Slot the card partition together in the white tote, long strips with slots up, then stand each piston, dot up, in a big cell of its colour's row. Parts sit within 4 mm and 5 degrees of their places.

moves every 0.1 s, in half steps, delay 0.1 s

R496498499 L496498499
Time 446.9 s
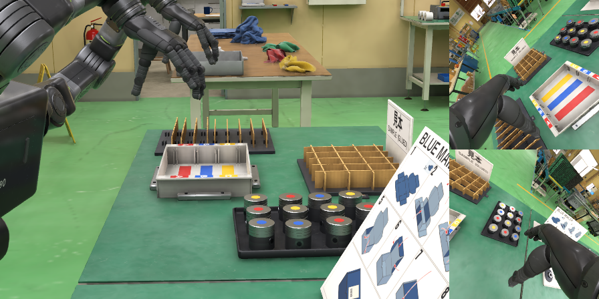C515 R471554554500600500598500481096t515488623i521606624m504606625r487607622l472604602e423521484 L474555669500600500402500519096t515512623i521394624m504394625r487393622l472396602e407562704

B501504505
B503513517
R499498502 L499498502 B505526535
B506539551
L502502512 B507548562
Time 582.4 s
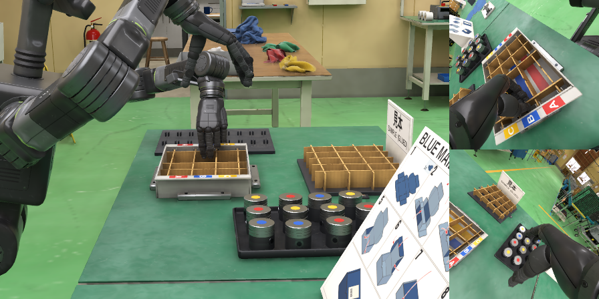C515 R492553578500600500598500518096t515488623i521606624m504606625r487607622l472604602e449541506 L483614670500598519503481598000t515461626i519447625m503447626r490460565l479461560e432581735

Lt500497499i501501499m500501499
L498498499t500501500i500499500m500499500
L497496497t500502500i499499500
L498492496t500502500i499498500m500498500
L498484496t500503500i499497500m500497500
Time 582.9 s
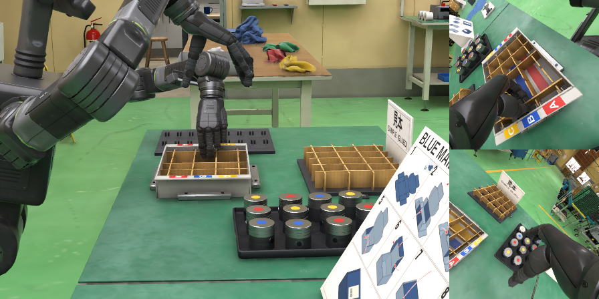C515 R492553578500600500598500518096t515488623i521606624m504606625r487607622l472604602e449541506 L483614670500598519503481598002t515463626i520445625m503446625r490460565l479461560e432581735

L498472499t500507500i500494500m500494500
L499452502500498500500t500506499i502494500m501494500e505472497
L498436506500496500500t500504499i503496500m502496500
L499436526498484499500t500500499i503499500m502498500
L500446545497470497500i502500500m502499500
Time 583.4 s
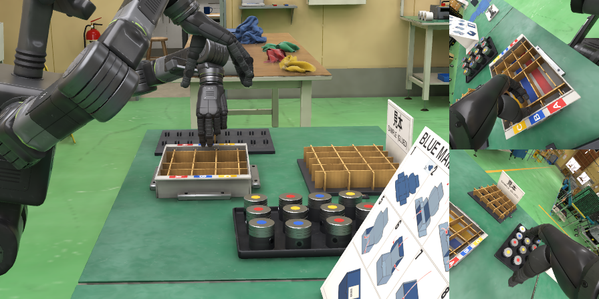C515 R492553578500600500598500518096t515488623i521606624m504606625r487607622l472604602e449541506 L483603671499598518499482598015t515469625i522439625m505439625r490460565l479461560e432575735

L501462559495460496500t500498500i502500500
L503476561497460495500m501500500
L503486561498460496500
L504490559497460497500
L504494559495458496500
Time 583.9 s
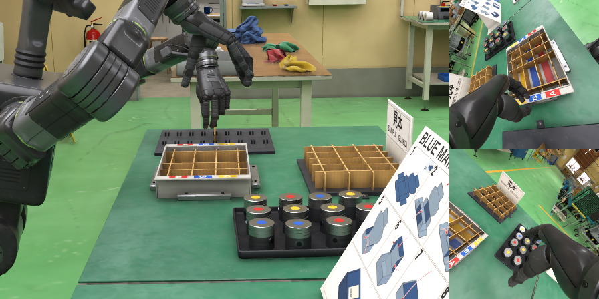C515 R492553578500600500598500518096t515488623i521606624m504606625r487607622l472604602e449541506 L484597686497599515465485592013t515467625i524439625m506439625r490460565l479461560e421573742

L504496559495460496500
L501498559497460495500e450496523
L502498558497460495500
L501498559497460495500
L502498558495460496500
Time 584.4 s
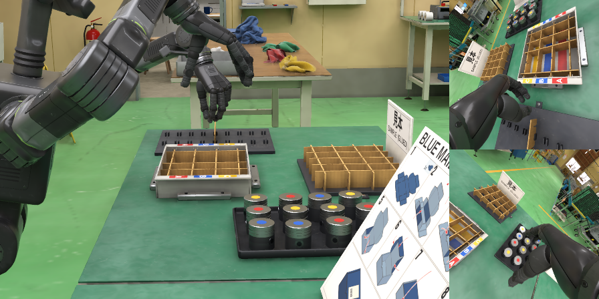C515 R492553578500600500598500518096t515488623i521606624m504606625r487607622l472604602e448541506 L485597701496599510434490575013t515467625i524439625m506439625r490460565l479461560e409573748

L504498559495460496500
L504498559497460497500
L501498559498458496500
L501496557497460495500
L501498559497460495500
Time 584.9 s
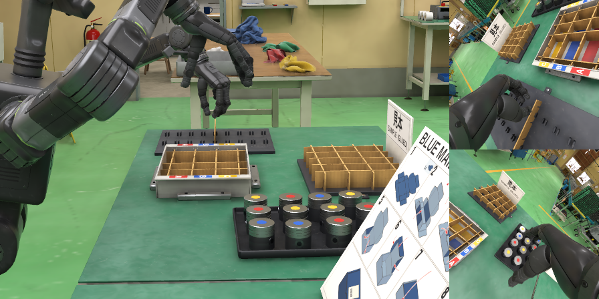C515 R492553578500600500598500518096t515488623i521606624m504606625r487607622l472604602e448541506 L486597715497600505412495547013t515467625i524439625m506439625r490460565l479461560e400574751

L502502558495460496500
L502508558497460497500
L502510555498460496500
L502514552498464496500
L500518543498470496500
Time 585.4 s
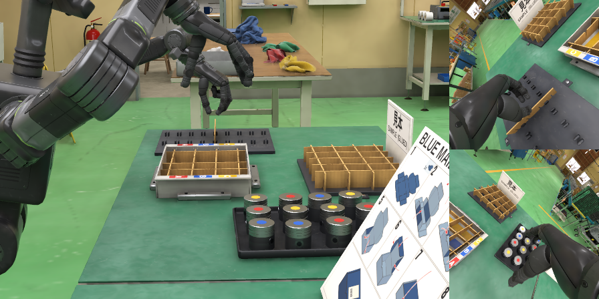C515 R492553578500600500598500518096t515488623i521606624m504606625r487607622l472604602e448541506 L488599730499600501401499515013t515467625i524439625m506439625r490460565l479461560e393575753

L501526530498478499500
L500526518498486499500
L499518507
hold
hold
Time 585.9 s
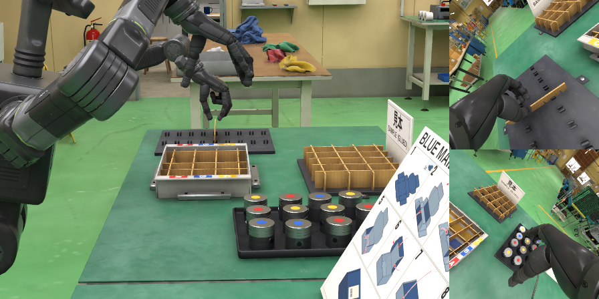C515 R492553578500600500598500518096t515488623i521606624m504606625r487607622l472604602e448541506 L488604734500600499400500504013t515467625i524439625m506439625r490460565l479461560e390576753

hold
hold
L500510497
L500524497
L498534499
L498530499
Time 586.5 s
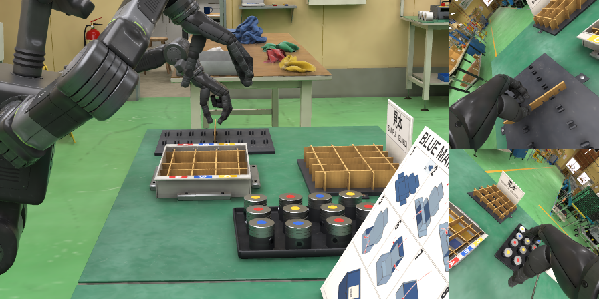C515 R492553578500600500598500518096t515488623i521606624m504606625r487607622l472604602e448541506 L488609734500600500400500504013t515467625i524439625m506439625r490460565l479461560e389577753

L498522499
L498514499501500498500
L498508499
hold
hold
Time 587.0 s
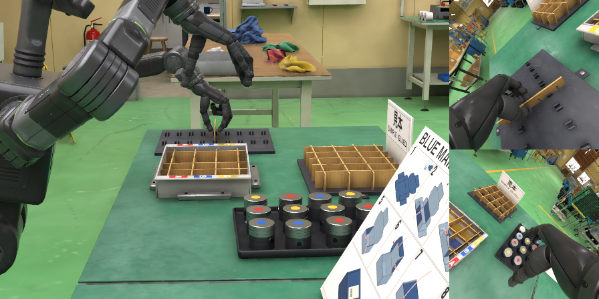C515 R492553578500600500598500518096t515488623i521606624m504606625r487607622l472604602e448541506 L488613734500600500400500504013t515467625i524439625m506439625r490460565l479461560e388578753

hold
Lt501491499i497507499m498509498
hold
Li498507499
Li499504500
Lt500495499i500505499m500504499
Lt500493498i499507498m500505499
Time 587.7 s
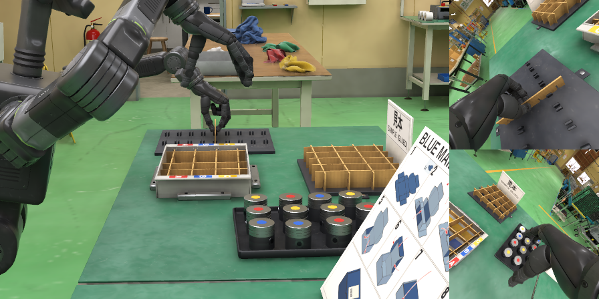C515 R492553578500600500598500518096t515488623i521606624m504606625r487607622l472604602e448541506 L488613734500600500400500504000t515461625i521446625m504446624r490460565l479461560e388578753

Lt500490497i499509497m500506499
Lt501488496i499510497m500506498
Lt501486495i500510496
Lt501483493i500509496m501504496
hold
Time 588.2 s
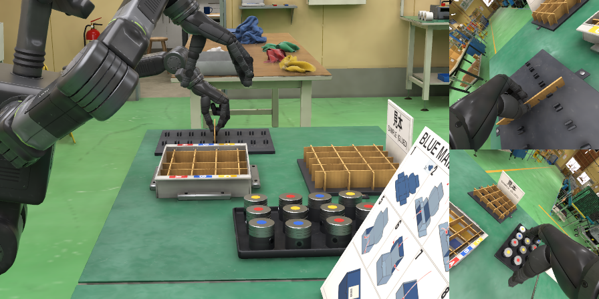C515 R492553578500600500598500518096t515488623i521606624m504606625r487607622l472604602e448541506 L488613734500600500400500504000t515462625i521448625m504449624r490460565l479461560e389578753

hold
hold
L498482499
L498464499e506486500
L498438496
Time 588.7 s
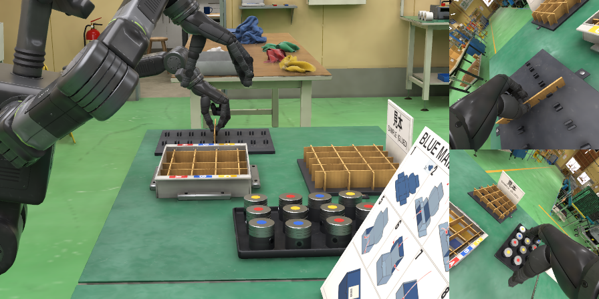C515 R492553578500600500598500518096t515488623i521606624m504606625r487607622l472604602e448541506 L488611734500600500400500504000t515461624i521448625m505448623r490460565l479461560e389577753

L497426492500504500500
L498432469500518500500
L496446446503530500500
L494466431503538500500
L494480428501540498500
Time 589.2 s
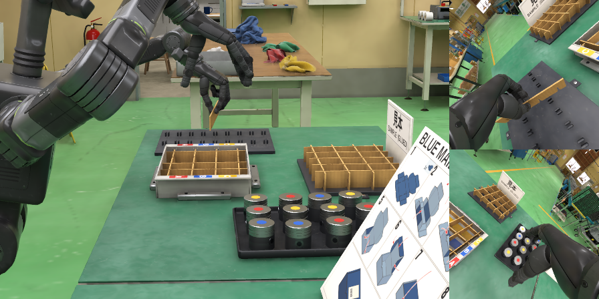C515 R492553578500600500598500518096t515488623i521606624m504606625r487607622l472604602e448541506 L488596727501600501402501518000t515461624i521448625m505447623r490460565l479461560e394574752

L494490428500542500500
L495494429500542500500
L495496429500542500500
L494498428501542498500e527498494
L494498428501540498500
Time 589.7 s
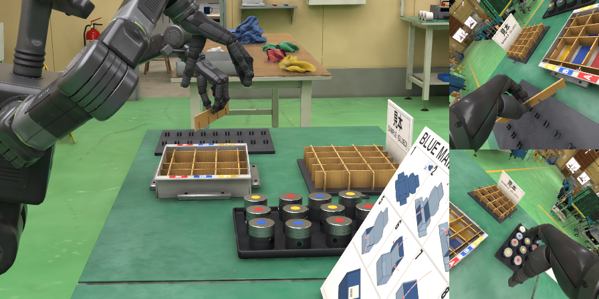C515 R492553578500600500598500518096t515488623i521606624m504606625r487607622l472604602e448541506 L487595710501600501414501552000t515461624i521448625m505447623r490460565l479461560e400574751

L494498428501540498500
L494496431500540500500
L494498431500542500500
L495498429500542500500
L495498429500540497500
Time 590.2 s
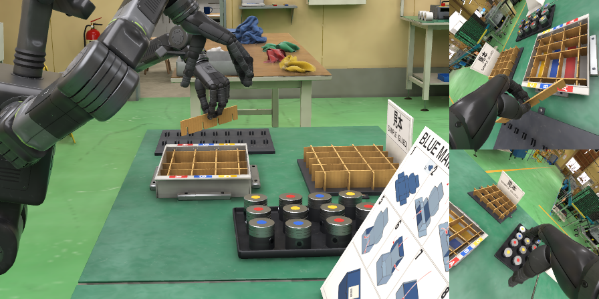C515 R492553578500600500598500518096t515488623i521606624m504606625r487607622l472604602e449541506 L485595692503600502438500579000t515461624i521448625m505447623r490460565l479461560e410575748

L494498428500540497500
L493498430500540500500e547496477
L494498431500542500500
L495498429501542498500
L494502428501542498500
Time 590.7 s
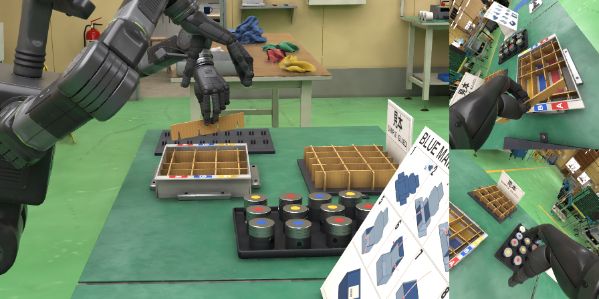C515 R492553578500600500598500518096t515488623i521606624m504606625r487607622l472604602e449541506 L484595675504600501470501595000t515461624i521448625m505447623r490460565l479461560e423575741

L494502431501540498500
L495504439500536500500
L494506449500530500500
L496510462500522500500
L496510475501514498500
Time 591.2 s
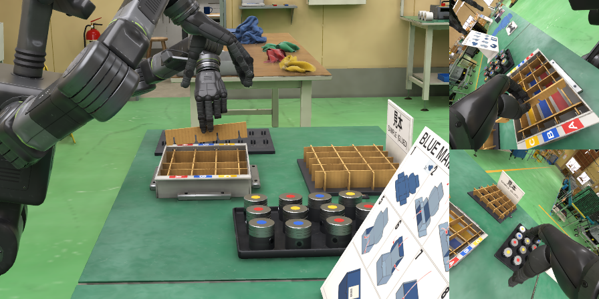C515 R492553578500600500598500518096t515488623i521606624m504606625r487607622l472604602e448541506 L483596659505600500500500600000t515461624i521448625m505447623r490460565l479461560e434576733

L498508487
L498502496498502499500
hold
hold
hold
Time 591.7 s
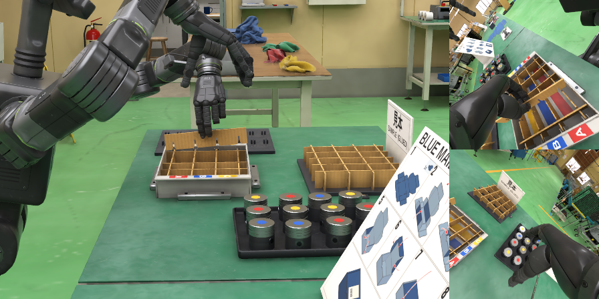C515 R492553578500600500598500518096t515488623i521606624m504606625r487607622l472604602e448541506 L483598657506600500505500600000t515461624i521448625m505447623r490460565l479461560e435577732

hold
hold
L497498503
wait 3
L497502500500498503500
L496504499500496503500
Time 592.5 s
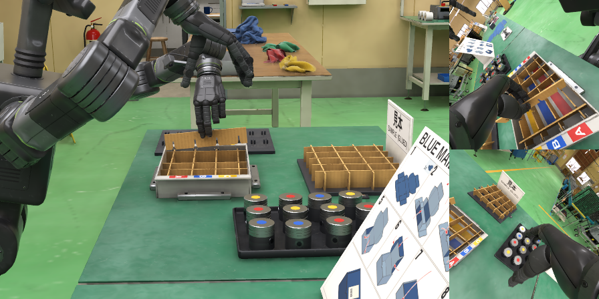C515 R492553578500600500598500518096t515488623i521606624m504606625r487607622l472604602e448541506 L483598657505600500505500600000t515461624i521448625m505447623r490460565l479461560e435577732

L497508497499494504500
L498508499499494504500
L497512500
L497512500
L494510500e497500503
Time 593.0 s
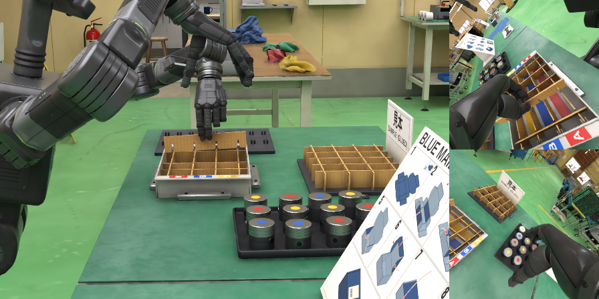C515 R492553578500600500598500518096t515488623i521606624m504606625r487607622l472604602e448541506 L483601657502600499501501600000t515461624i521448625m505447623r490460565l479461560e434579733

L494506500e497498503
L494504500500500503500e499498502
L497504500
L497506500500500503500
L497508500500500503500
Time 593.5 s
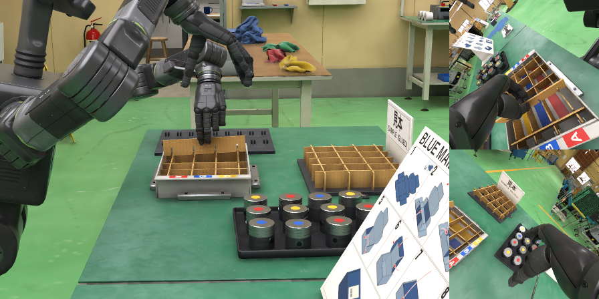C515 R492553578500600500598500518096t515488623i521606624m504606625r487607622l472604602e449541506 L483603657501600499501501600000t515461624i521448625m505447623r490460565l479461560e434579733

L497508500499500504500
L499510502500500506500
L499514502
L499520502
L498524499
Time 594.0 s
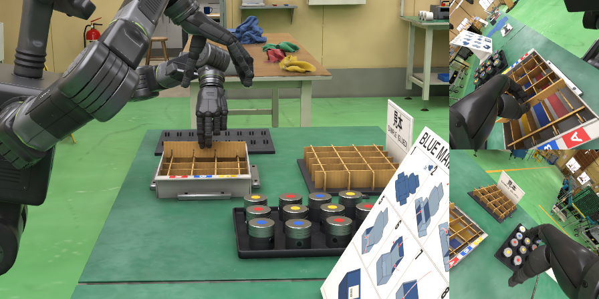C515 R492553578500600500598500518096t515488623i521606624m504606625r487607622l472604602e449541506 L483606657497600500501500600000t515461624i521448625m505447623r490460565l479461560e434580732

L499526502
L499526502499500502500
L499526502
L498522499500500500500
L497514500
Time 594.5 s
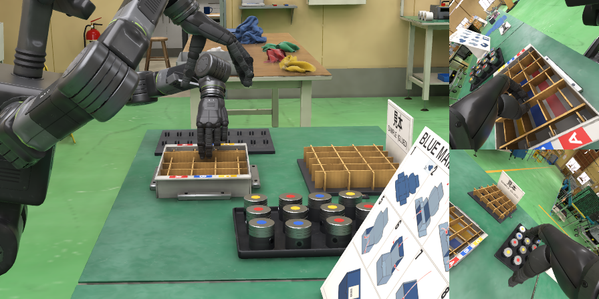C515 R492553578500600500598500518096t515488623i521606624m504606625r487607622l472604602e449541506 L483613657496600499501501600000t515461624i521448625m505447623r490460565l479461560e434584733

L497506500
hold
hold
Lt499498499i500500499m500501500
Lt500499500i500500499m500501500
L497496500t500501500i500499500m500499500
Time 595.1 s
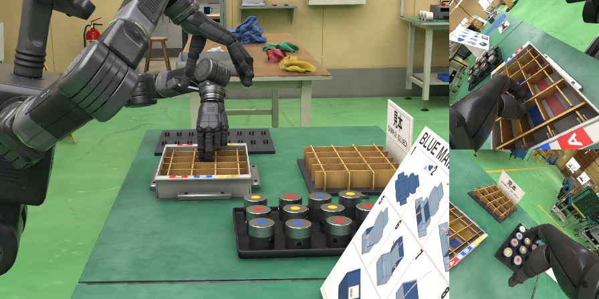C515 R492553578500600500598500518096t515488623i521606624m504606625r487607622l472604602e449541506 L483614657497600499501501600000t515461624i521447625m505447624r490460565l479461560e433584733

L499492502
L499484502t500501500i500498501m500498500
L498472499t500502500i500498500m500497500
L498452499t500504500i499496500m500496500
L498430499i500496500e511464494
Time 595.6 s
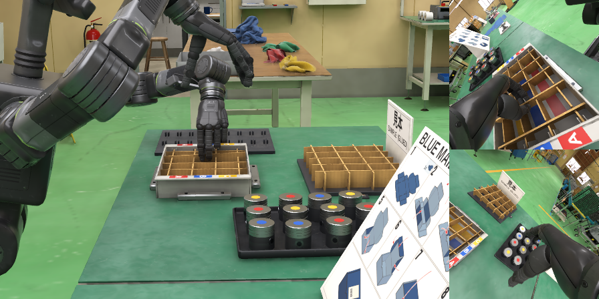C515 R492553578500600500598500518096t515488623i521606624m504606625r487607622l472604602e449541506 L483611657497600499501501600004t515464624i521445625m505444624r490460565l479461560e434582732

L497406503i501496501m501497501e508452494
L496392505500496500500i502497500m501497501e511444491
L495382509500492500500i502498500e508442491
L494380516500488500500m501498501e504442493
L492380525500480500500t500501500e493440499
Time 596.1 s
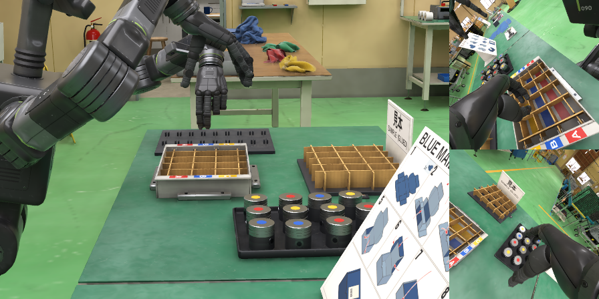C515 R492553578500600500598500518096t515488623i521606624m504606625r487607622l472604602e449541506 L483586658497600499497501600012t515467624i523440625m505440625r490460565l479461560e436569731

L487388533500472500500e481440507
L484404542500464500500
L483422546501460498500
L483446549503460500500
L483462549502460501500
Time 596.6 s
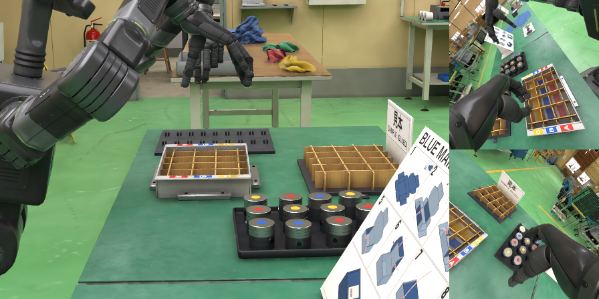C515 R492553578500600500598500518096t515488623i521606624m504606625r487607622l472604602e448541506 L480564666498600499473501596013t515468624i523439625m506439625r490460565l479461560e430559734

L483476546500460500500
L483484546501458498500
L482490548501458498500
L483494549501458498500
L482498548500460500500
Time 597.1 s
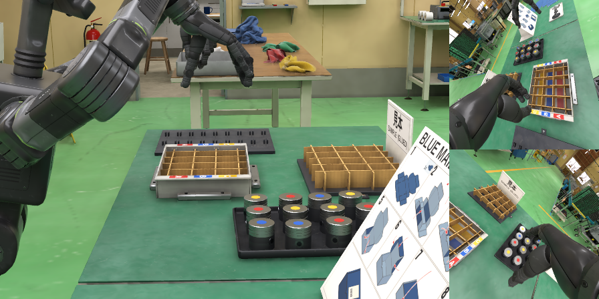C515 R492553578500600500598500518096t515488623i521606624m504606625r487607622l472604602e449541506 L476558678498600499441500581013t515468624i523439625m506439625r490460565l479461560e420556741

L483498546500460500500e455500521
L483498546502460501500e454494519
L483498546503460500500
L482498548501458498500
L483498549501458498500
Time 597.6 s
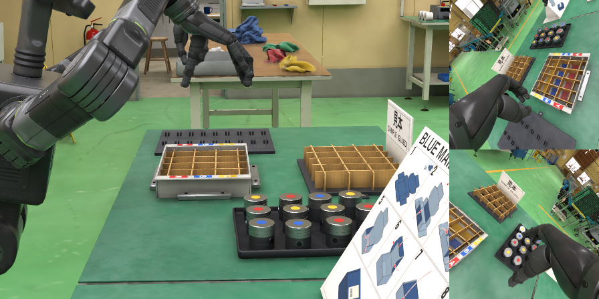C515 R492553578500600500598500518096t515488623i521606624m504606625r487607622l472604602e448541506 L472558692499600499415499552013t515468624i523439625m506439625r490460565l479461560e406557747

L483498549501458498500
L483498546502460501500
L483498546502460501500
L485496545501460498500
L483496546501460498500
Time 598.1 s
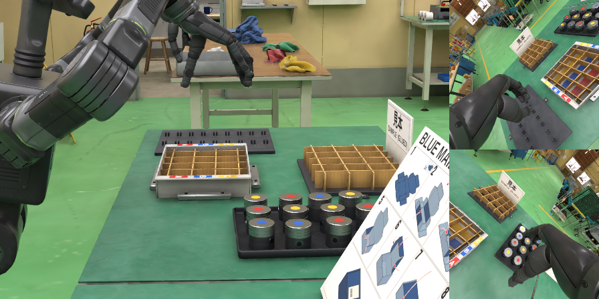C515 R492553578500600500598500518096t515488623i521606624m504606625r487607622l472604602e449541506 L469558703499600499403499522013t515468624i523439625m506439625r490460565l479461560e399557749

L482498545500460500500
L484498539502464501500
L487498533503468500500
L492498525503478500500
L493498517500484500500
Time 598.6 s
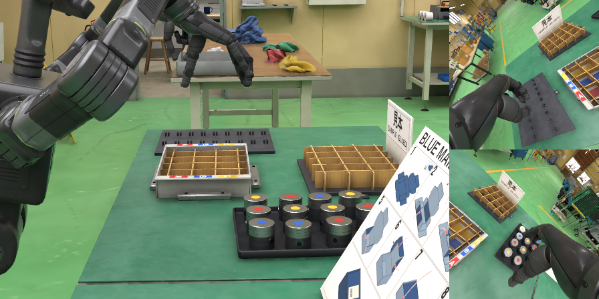C515 R492553578500600500598500518096t515488623i521606624m504606625r487607622l472604602e449541506 L465558714500600500401500488013t515468624i523439625m506439625r490460565l479461560e394558751

L495498509
hold
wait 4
L498498496
hold
hold
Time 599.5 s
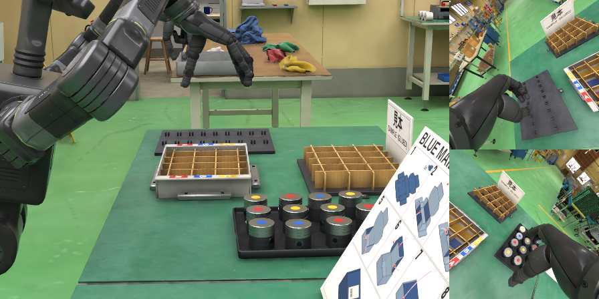C515 R492553578500600500598500518096t515488623i521606624m504606625r487607622l472604602e449541506 L465558716500600500401500483013t515468624i523439625m506439625r490460565l479461560e394559751

hold
E498500
E482500
E452500
E416500
L498496499 E388500
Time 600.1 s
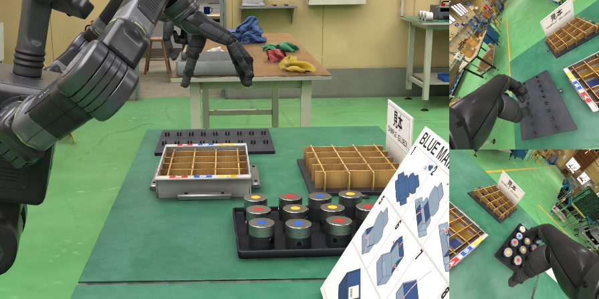C515 R492553578500600500598500518096t515488623i521606624m504606625r487607622l472604602e449541506 L465558716500600500401500483013t515468624i523439625m506439625r490460565l479461560e394559751

E377500
E384500
E409500
hold
hold
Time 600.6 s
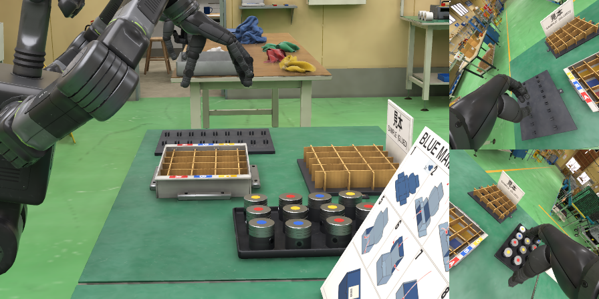C515 R492553578500600500598500518096t515488623i521606624m504606625r487607622l472604602e449541506 L465558716500600500401500483013t515468624i523439625m506439625r490460565l479461560e394558751

hold
hold
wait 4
Rr500497501
Ri501500500m501500500r500476499l501488505
Ri502500500m502500500r501442481l504457504
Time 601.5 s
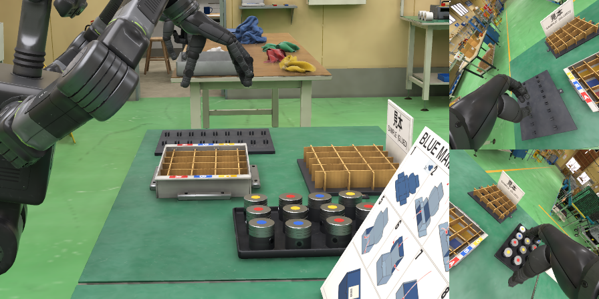C515 R492553578500600500598500518096t515488623i521606624m504606625r487600623l472602603e449541506 L465558716500600500401500483013t515468624i523439625m506439625r490460565l479461560e394558751

Rr502439455l507437481
Ri502500500r503460449l506449456
Rl503476456
hold
Rl500500494
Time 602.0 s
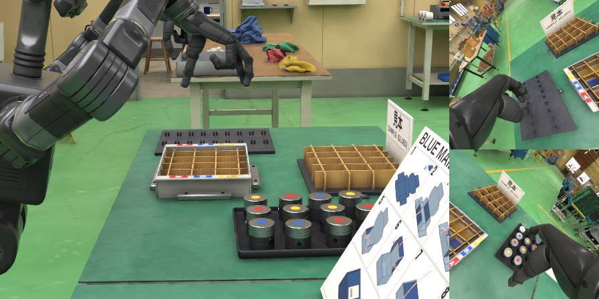C515 R492553578500600500598500518096t515488623i524605624m506606625r490539571l479538565e449541506 L465558716500600500401500483013t515468624i523439625m506439625r490460565l479461560e394558751

R500498498500502500500t500503501i500493501m500496500r500501496l500501496
R504498492500506500500t500509501i500488501m500491500
R508498486500512500500t500511501i500486501m500488500
R514498480500518498500t500511500i500488500m500488500
R518498476500522498500t500511500i500490500m500488500
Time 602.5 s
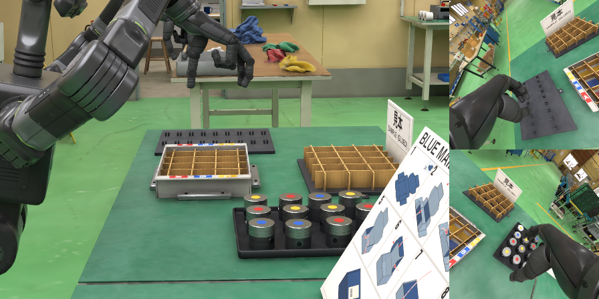C515 R493553577500600500599500513082t515497624i524592626m506596625r490540566l478539559e449541506 L465558716500600500401500483013t515468624i523439625m506439625r490460565l479461560e394558751

R522498472500526498500t500511500i500496500m500489500
R522498468500528500500t500507500i500496500m500495500
R524498468500528498500t500502500i500500499m501500500
R524498468500528498500t500510500i500494500m500496500r500500499l501500499
R524498470500530498500t500501500i500499500m500499500r499500500l501500500
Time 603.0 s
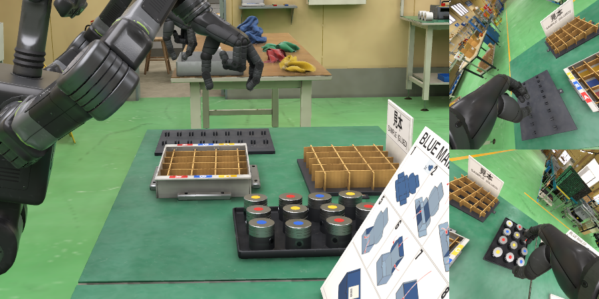C515 R500553569501600500599499487060t515509624i524584625m506586625r490540566l478539559e449541506 L465558716500600500401500483013t515468624i523439625m506439625r490460565l479461560e394558751

R524500468498530500500t500510499i500495500m500494499r500500499l500500499
R524506470498528498500t500497500i500502500m501500500r500500501l500500501
R524518468500528498500
R524534468500530498500m500502500
R524554468500530498500
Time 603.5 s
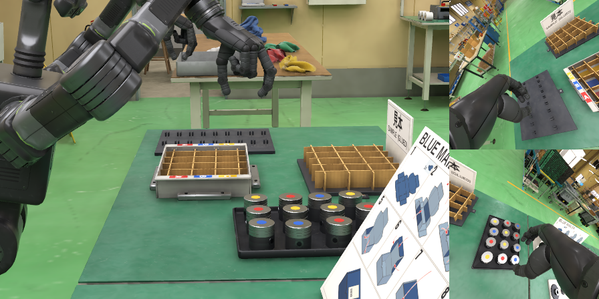C515 R507557561502600499593498463057t515511624i524583625m507583625r490540566l479539560e450542507 L465558716500600500401500483013t515468624i523439625m506439625r490460565l479461560e394558751

R520580472500526498500e500526486
R518600476500520500500
R512610482500516500500
R508612488500510500500
R502610494500506498500
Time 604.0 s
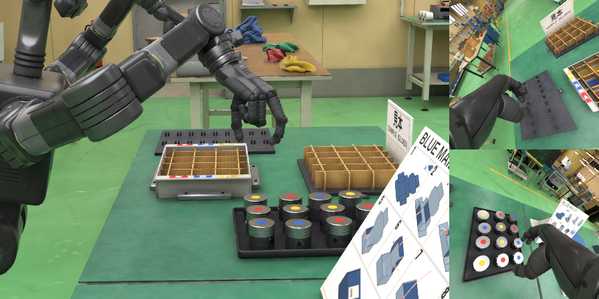C515 R511581556502600499585498447058t515510624i524583625m506584625r490540566l479539560e450551503 L465558716500600500401500483013t515468624i523439625m506439625r490460565l479461560e394559751

R500602496
R500584498500502500500
R498566498
R498546500
R498528500e498504498
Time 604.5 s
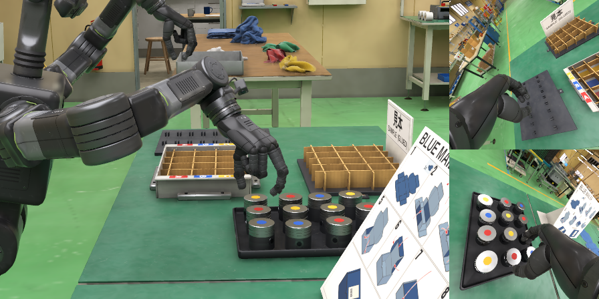C515 R512602555502600499584498446058t515510624i524583625m506584625r490540566l479539560e451559500 L465558716500600500401500483013t515468624i523439625m506439625r490460565l479461560e394559751

R498510500
hold
hold
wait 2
R498506496
R498516496
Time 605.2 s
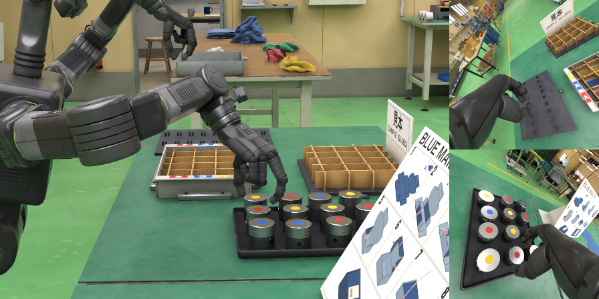C515 R512604555502600499584498446058t515510624i524583625m506584625r490540566l479539560e451559500 L465558716500600500401500483013t515468624i523439625m506439625r490460565l479461560e394559751

R498526496
R498526498
R498524498
R498516500
R498508500
